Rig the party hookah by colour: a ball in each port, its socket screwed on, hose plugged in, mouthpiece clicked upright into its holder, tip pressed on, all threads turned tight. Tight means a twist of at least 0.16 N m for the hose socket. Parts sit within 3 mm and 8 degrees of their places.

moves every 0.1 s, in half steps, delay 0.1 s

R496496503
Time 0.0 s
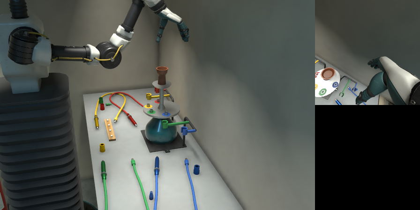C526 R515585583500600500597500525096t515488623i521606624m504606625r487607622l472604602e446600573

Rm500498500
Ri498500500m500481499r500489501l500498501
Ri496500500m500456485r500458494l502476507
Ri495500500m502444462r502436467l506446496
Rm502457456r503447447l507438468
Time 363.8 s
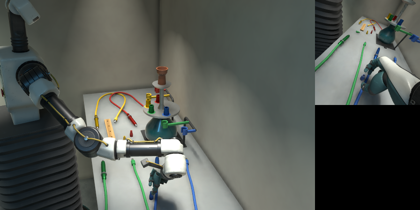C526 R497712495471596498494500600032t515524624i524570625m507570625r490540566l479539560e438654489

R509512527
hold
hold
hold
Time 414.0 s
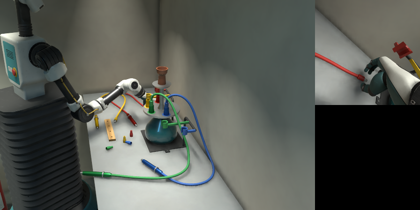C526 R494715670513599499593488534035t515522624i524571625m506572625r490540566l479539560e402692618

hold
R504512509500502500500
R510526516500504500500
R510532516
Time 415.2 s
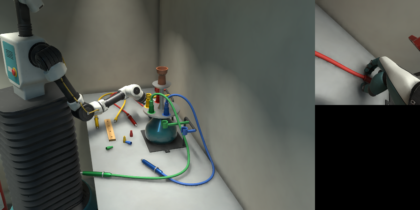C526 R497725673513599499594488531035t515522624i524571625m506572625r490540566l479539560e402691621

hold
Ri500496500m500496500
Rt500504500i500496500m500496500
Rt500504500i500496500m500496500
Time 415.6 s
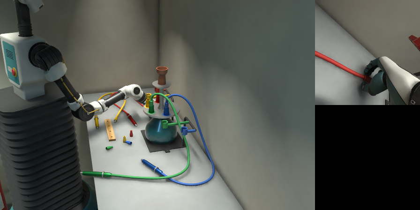C526 R497725673513599499594488531028t515524624i524567625m506568625r490540566l479539560e402691621

Rt500504500i500496500m500496500
Rt500505500i500495500m500496500
Rt500505500i500495500m500496500
Rt500505500i500495500m500496500
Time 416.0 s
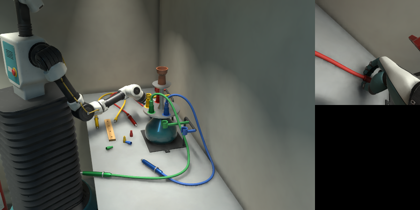C526 R497725673513599499594488531020t515528624i524562625m506563625r490540566l479539560e402691621

Rt500505500i500495500m500501500
Rt500500499i500495500
Rt501506498i499498499m500497499
Rt502517495i498493497m500491497r500501498l500500498
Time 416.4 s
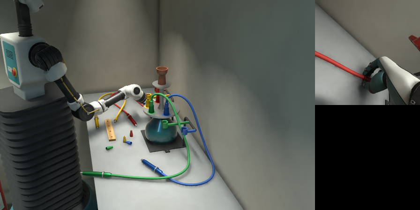C526 R497725673513599499594488531017t515529624i524558626m506563625r490540566l479539560e402691621

Rt503527491i497489495m500487495r500500497
R496490500t503529489i498487494m499487494l501500497
R496474500r500500497
R484454501494498499500t502524491i498488495m499488495r500500497l501501497
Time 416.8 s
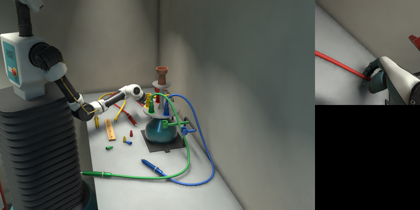C526 R497725672513599499594488531012t515532624i524558625m506561625r490540563l479539557e402691621

R462438499486494502500t502519494i498491497m500491496r500500497
R440436503478488504500r500500497l500500498
R425444511472482510500t502521493i498489497m500490496r500500497l500500498
R428448530478484520500t502523491i497487495m500488495l500500498
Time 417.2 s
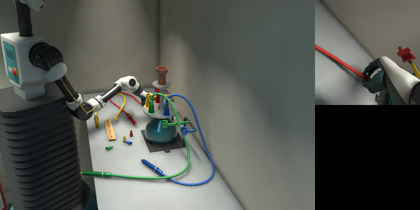C526 R488714672512599489592494538012t516532624i524559625m506561625r490540560l479540554e399692624

R447440558492488528500t502526489i497486494m500486494r500501497l500501498
R476424569506498528500t502528489i497485494l500501498
R501408555513510523500m499486494
R520396531518524514500r499501499l500501499
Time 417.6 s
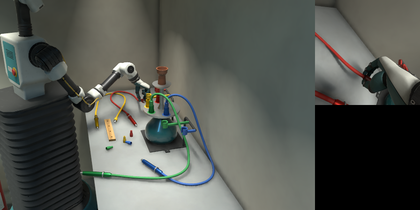C526 R479701683495599486590511543012t516533624i524558625m507561625r491541557l479541552e400687638

R537394508520534506500t501521493i497488496m499489496l500501499
R548398489521540499500t501520493i497489496r499502499
R555408472520544492500
R555424463520548488500i498488496
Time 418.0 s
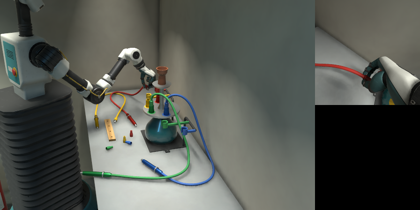C526 R487680685490599502597509521012t516532624i524559626m506561626r490542556l478542551e413677644

R548444459519550485500t501522492i498487495m499488495
R537466463518550487500t502525491i498486495m499487494
R525484468517550489500t502528489i497485494m499486493
R516496472516550490500t502529488i497484494m500485493
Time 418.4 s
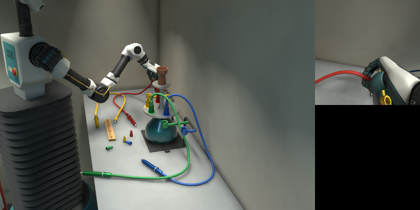C526 R498670677503598518599500485012t516532624i524558626m506560626r490543556l478542551e420674641

R511502474519550490500
R509502473520550488500
R510500472519548485500t502526490i497486495m499486494
R508498471519548485500t501522492i497489495m499488495
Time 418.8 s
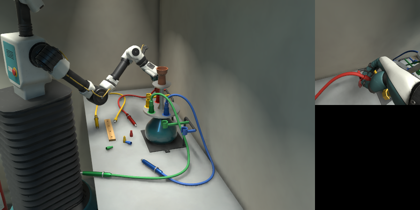C526 R502671672519594527587497451012t516532624i525557626m507560626r490543556l478542551e418676639

R508496471520548483500
R507494470522546480500
R507492470521544477500i497488496
R505490469522544475500
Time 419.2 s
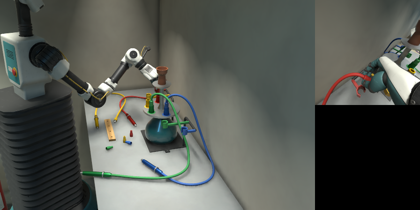C526 R505670666541586531565496424012t516532624i524558626m507561626r490543556l478542551e416679637

R502490470522544475500
R500488469523542473500t501523492
R499484468522540471500t502526490i497486494m498486494
R496482469523538469500t502529489i497485494m498485493
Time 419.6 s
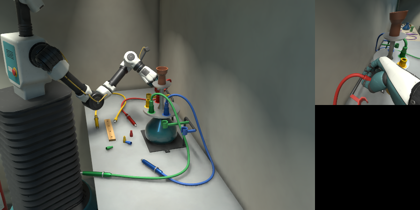C526 R507668659565571527538500408012t516532625i524557626m507561626r490543556l478542551e413682635

R494482468524538467500t503530488i496484494m498484493
R493482469525536465500
R491480470524534463500
R487480464517534462500
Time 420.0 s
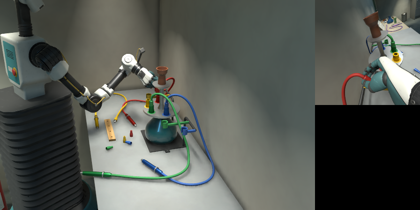C526 R507664652585549517514511402011t516532625i523557626m504560626r490543556l478542551e410684632

R484480453509536462500
R481484441494540468500
R480488434482542475500
R480496438475536483500
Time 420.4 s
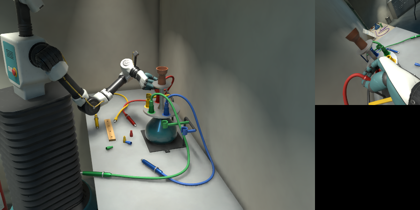C526 R504660640596526493490512401011t516532625i523557626m504559626r490543556l478542551e408687629

R482506452477528488500
R488508471486518493500
R492504489494508495500
hold
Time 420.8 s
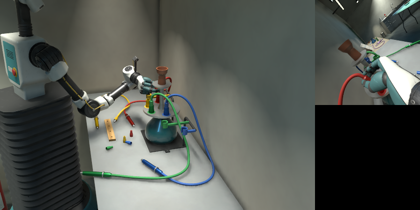C526 R502661631595516474473500404011t516532625i523557626m504559626r490543556l478542551e409688623

R497496501
hold
R498498499492500503500
R496500498476498508500
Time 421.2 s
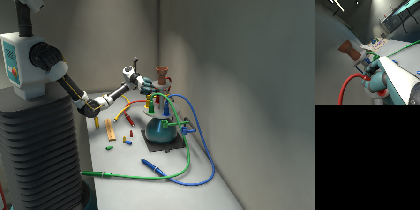C526 R502661631595515473473499404011t516532625i523557626m504559626r490543556l478542551e409688623

R496506498473498509500
R497512501
R497510501496500500500
R497506501
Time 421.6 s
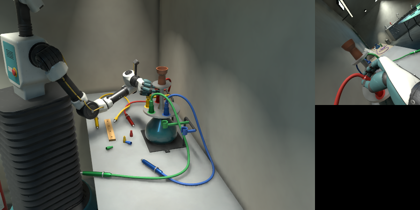C526 R502663631595515472474485405011t516532625i523558626m504559626r490543556l478542551e408689621

hold
R498506499
hold
R497500501
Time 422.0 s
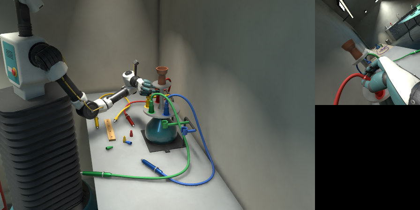C526 R502663630595514472474485405011t517532625i523558626m504559626r490543556l478542551e408689621

R497490501
R497486501
hold
hold
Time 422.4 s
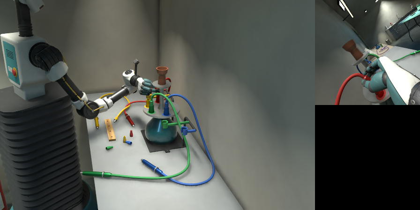C526 R502662631595516472474485405011t516532625i523558626m504559626r490543556l478542551e408689621

hold
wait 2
R499500497
R502506496
R501508498
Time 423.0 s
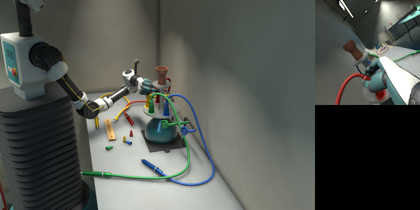C526 R502662630595515472474485405011t516532625i523557626m504559626r490543556l478542551e408689621

R498508499
R497508501
R498508499
hold
